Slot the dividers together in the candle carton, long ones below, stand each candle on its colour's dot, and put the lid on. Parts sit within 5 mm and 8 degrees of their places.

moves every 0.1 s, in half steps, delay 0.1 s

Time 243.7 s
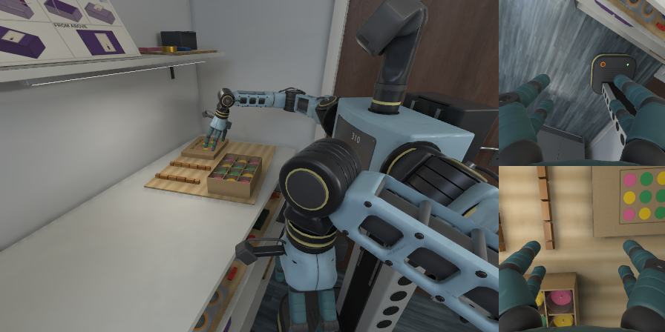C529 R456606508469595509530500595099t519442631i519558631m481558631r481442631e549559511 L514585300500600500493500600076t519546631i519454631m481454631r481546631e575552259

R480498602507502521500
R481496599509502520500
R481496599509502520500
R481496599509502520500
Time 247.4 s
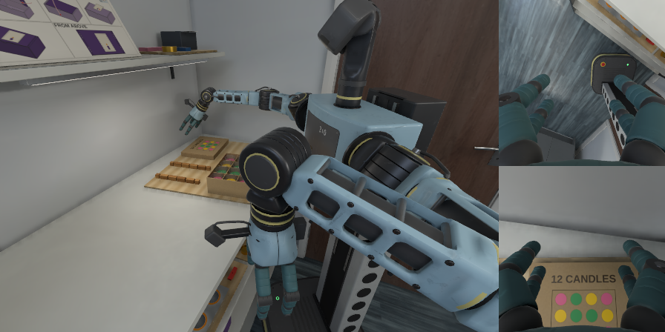C529 R415605553443581515526500597099t519442631i519558631m481558631r481442631e520561522 L502585309500600500486500599076t519546631i519454631m481454631r481546631e566552273

hold
hold
hold
hold
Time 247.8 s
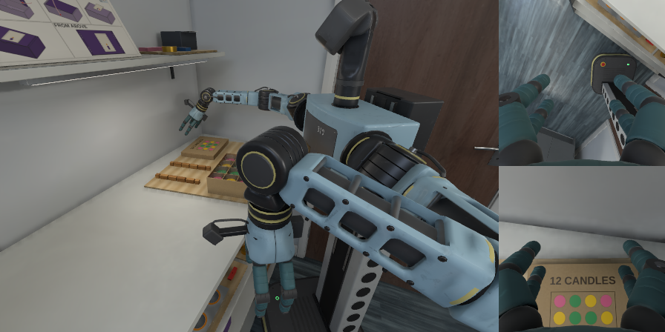C529 R416605553443581515526500597099t519442631i519558631m481558631r481442631e520560522 L503585309500600500486500599076t519546631i519454631m481454631r481546631e566552273

hold
hold
hold
R496512501
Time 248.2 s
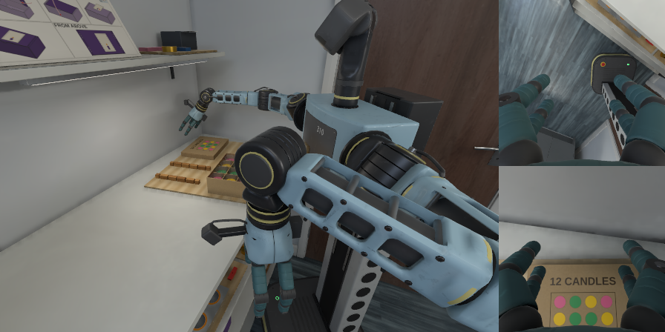C529 R415605553443581515526500597099t519442631i519558631m481558631r481442631e520560522 L502585309500600500486500599076t519546631i519454631m481454631r481546631e566552273

R486528503
R473550507
R463566509
R461572510
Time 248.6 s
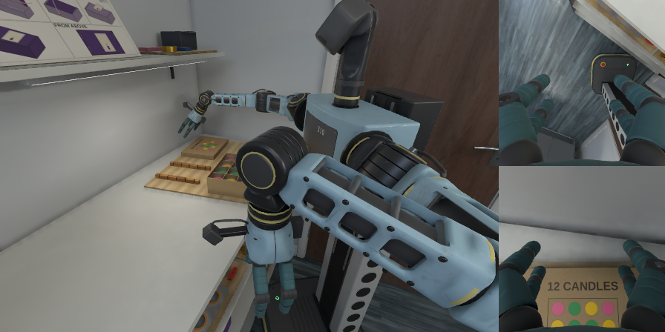C529 R412611554443581515526501597099t519442631i519558631m481558631r481442631e515564519 L502585309500600500486500599076t519546631i519454631m481454631r481546631e566552273

R465572509
R477568506
R490560502
R504548499
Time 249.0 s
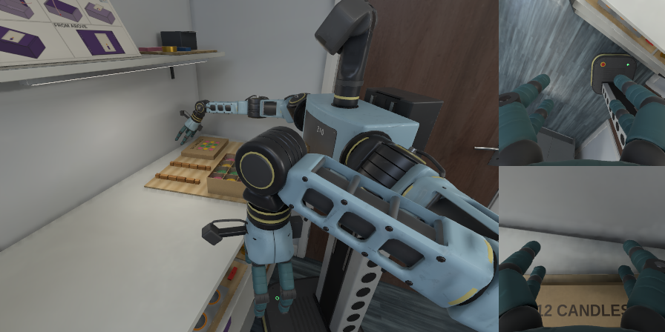C529 R407622555443581514526501597099t519442631i519558631m481558631r481442631e507569513 L502585309500600500486500599076t519546631i519454631m481454631r481546631e566552273

R516532498
R530518497
R544506493500504500500
R557502490500508500500
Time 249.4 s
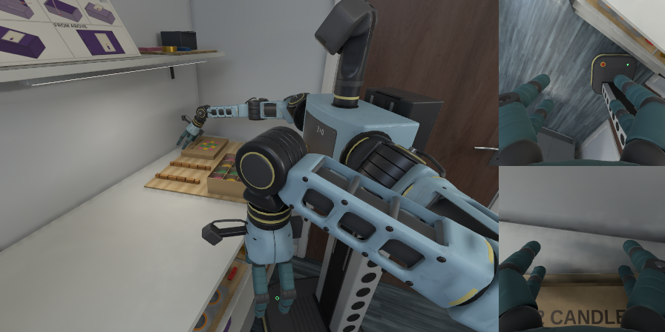C529 R410627555443581515526500596099t519442631i519558631m481558631r481442631e511570515 L502585309500600500486500599076t519546631i519454631m481454631r481546631e566552273

R567498488500510500500
R571500487500512500500
R573500486500512500500
R572498484500512500500
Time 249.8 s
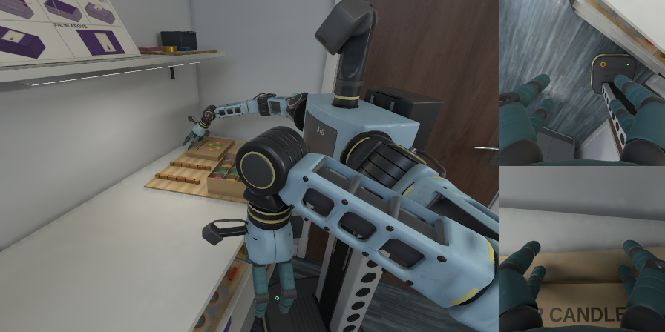C529 R420627554444580519532500595099t519442631i519558631m481558631r481442631e523564522 L502585309500600500486500599076t519546631i519454631m481454631r481546631e566552273

R572498484498510500500
R572498482498510499500
R572500482498510499500
R572500482500512498500
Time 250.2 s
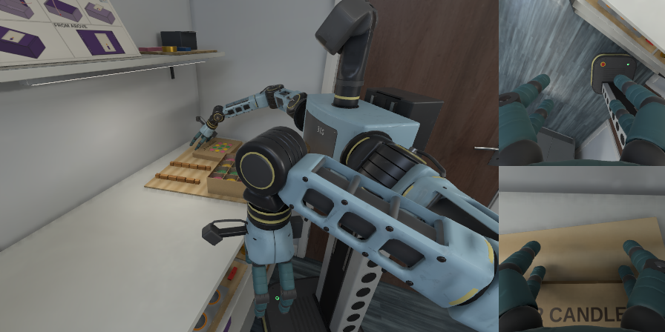C529 R431627552445581522538500593099t519442631i519558631m481558631r481442631e532555526 L502585309500600500486500599076t519546631i519454631m481454631r481546631e566552273

R571500480500512500500
R566498482500510500500
R555498482498510500500
R533494490
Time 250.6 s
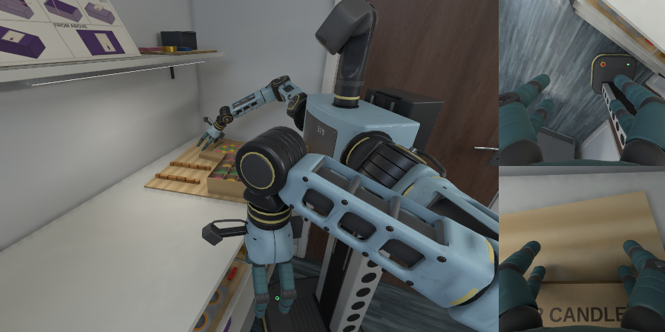C529 R441627549446580526544500590099t519442631i519558631m481558631r481442631e538547526 L502585309500600500486500599076t519546631i519454631m481454631r481546631e566552273

R514486497
R504468501
R507448496
R528430487
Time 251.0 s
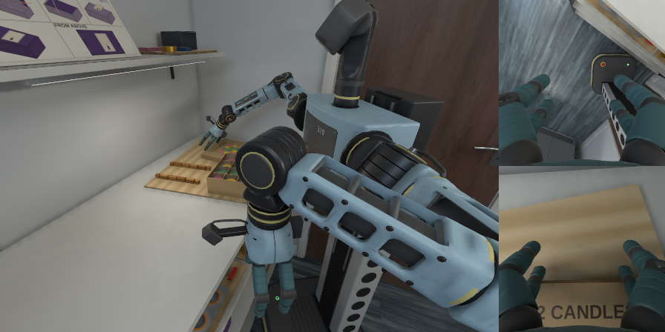C529 R443623549447581526545501589099t519442631i519558631m481558631r481442631e540544526 L502585309500600500486500599076t519546631i519454631m481454631r481546631e566552273

R548418476
R564412468e567430481
R569412464e572430476
R564426466e566444475
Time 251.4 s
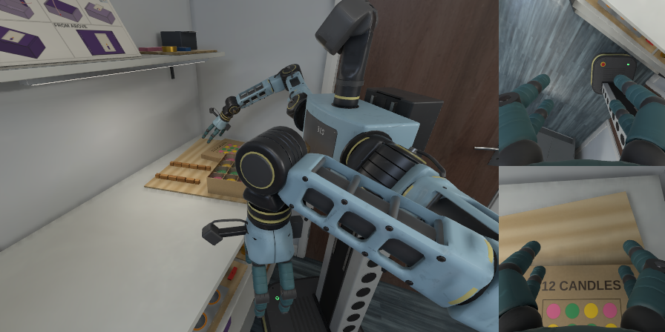C529 R451610545447580526545500589099t519442631i519558631m481558631r481442631e549534524 L502585309500600500486500599076t519546631i519454631m481454631r481546631e566552273

R549444473500500498500
R531466484
R517482492
hold
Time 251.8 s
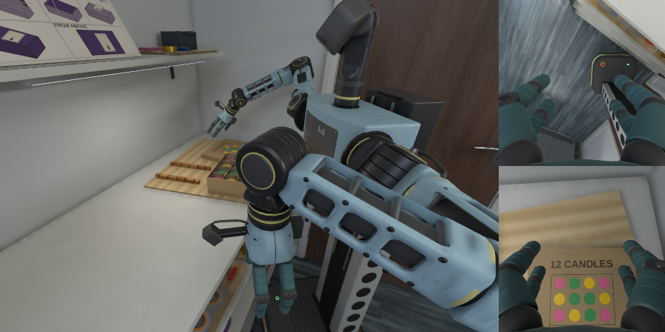C529 R457603542447581527545500589099t519442631i519558631m481558631r481442631e556528521 L502585309500600500486500599076t519546631i519454631m481454631r481546631e566552273

hold
hold
R495498489500496500500t500499500i500501500m500501500r500499500 L492502510500500502500
R487498474498492499500 L480504526503498503500
R471500451497486495500 L457508552503496505500
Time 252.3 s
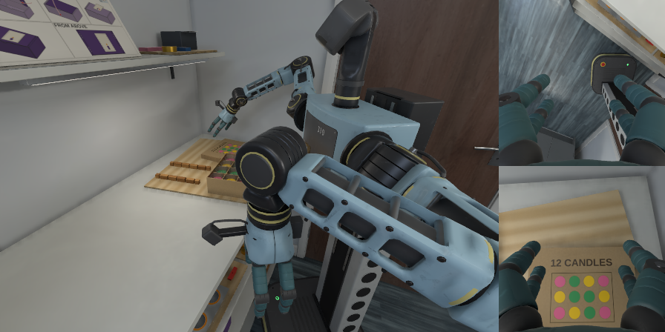C529 R457603541447581526544500590100t519442631i519558631m481558631r481441631e556528521 L502585310500600500486500599076t519546631i519454631m481454631r481546631e565551273

R458500430494480491500 L436512576506496507500
R442500409493474489500 L417516597506496509500
R435500395491470490500 L404518610507494513500
R428500386491468488500 L399520618507494513500e380452538
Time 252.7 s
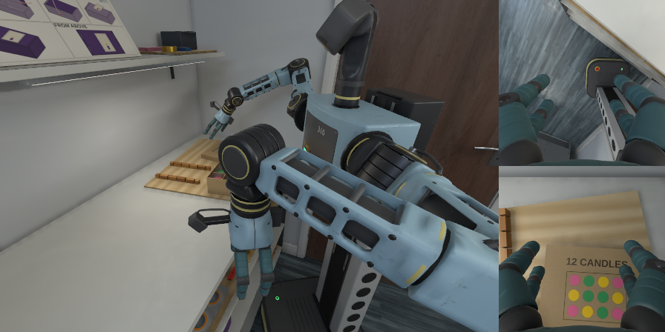C529 R450603530449584518535501594101t519441631i519559631m481559631r481441631e550533524 L491587321497600502483497599076t519546631i519454631m481454631r481546631e551545275

R427500382491466488500 L398520622510492514500e380456548
R427498382491466488500 L398520622510492514500
R427498380491466488500 L396520623510492514500
R427498380491466488500 L397520624510494514500
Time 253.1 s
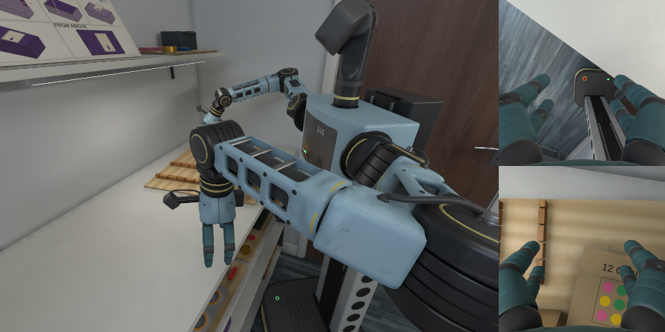C529 R439603512453588506518503598101t519441631i519559631m481559631r481441631e537545526 L475590339491599506480492598076t519546631i519454631m481454631r481546631e532538283

R427500378491466488500 L397520624510494516500
R427500378491466488500e382624457 L396520623510494516500
R426498376491466488500 L396520623510494516500
R426498376491466488500 L396520623510494516500
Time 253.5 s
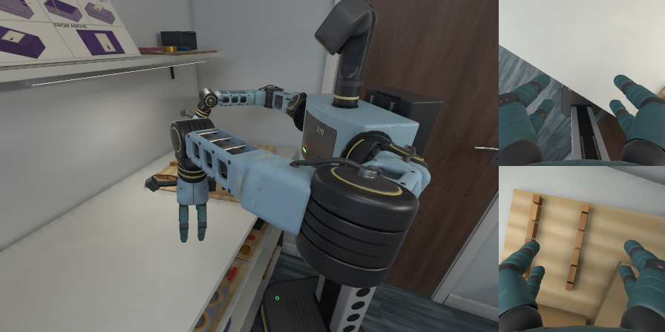C529 R428604493460591493500507600101t519441631i519559631m481559631r481441631e519565521 L458594358484598509477487596076t519546631i519454631m481454631r481546631e515537296

R426498374491464488500 L396520623510492516500e419510613
R426498374491464488500 L396522623510492514500e428514619
R427498374491466488500 L398524620510492514500
R428498376491466490500 L398526620510494514500
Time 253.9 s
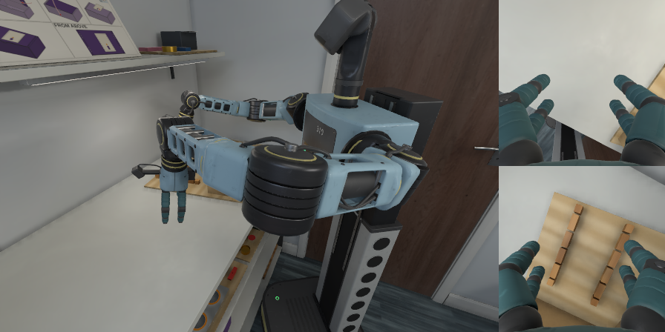C529 R416604474469593482482513597101t519441631i519559631m481559631r481441631e501573507 L441597377478597513474481595076t519546631i519454631m481454631r481546631e503539314

R430498377491466490500 L400528620510494516500
R433496387491468490500 L403528615510494516500
R440498398494472491500 L411528607510494514500
R453498417494478493500 L430522585507494513500
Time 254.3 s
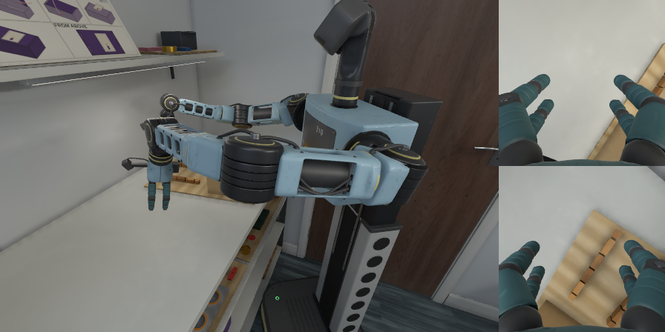C529 R405604455480594472466520592101t519441631i519559631m481559631r481441631e487571488 L425602395471594516473476593076t519546631i519454631m481454631r481546631e496545335

R468498438497484497500 L451516562
R483498463 L472508536504498507500
hold
hold
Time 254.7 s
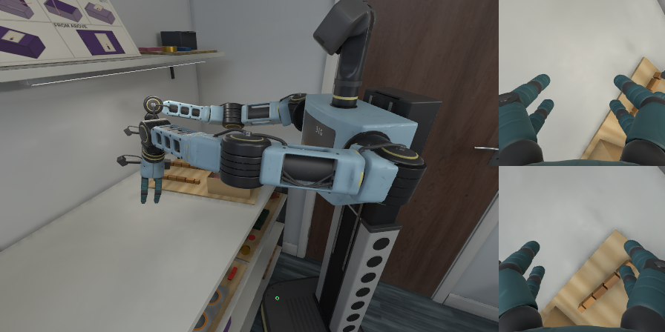C529 R400604446485594469458522588101t519441631i519559631m481559631r481441631e482567479 L416604405467593518472472592076t519546631i519454631m481454631r481546631e495549348

hold
hold
R504498499
hold
B500500494
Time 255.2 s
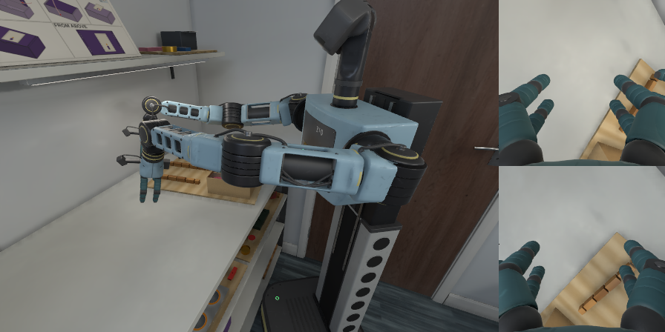C529 R400604445485594469458522588101t519441631i519559631m481559631r481441631e482567479 L416604405466592519472471592076t519546631i519454631m481454631r481546631e495549348

B500501484
B500503472
B501504461
B501504451
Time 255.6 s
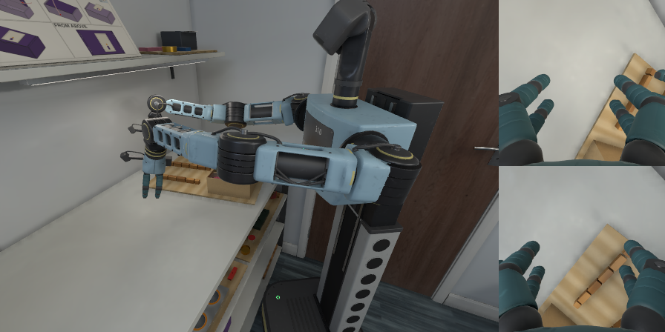C529 R403604456483594470465522591101t519441631i519559631m481559631r481441631e487567484 L416604415468592521478471593076t519546631i519454631m481454631r481546631e492549352

B501504441
B501505433
B501506426
B501507421
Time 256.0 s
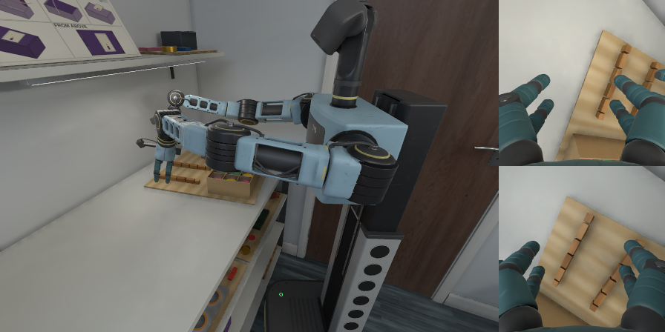C529 R415604484478594474482522596101t519441631i519559631m481559631r481441631e504567496 L421605442472592526496471596076t519546631i519454631m481454631r481546631e484549366

B501507418
B501507417
B501506417
B502506418
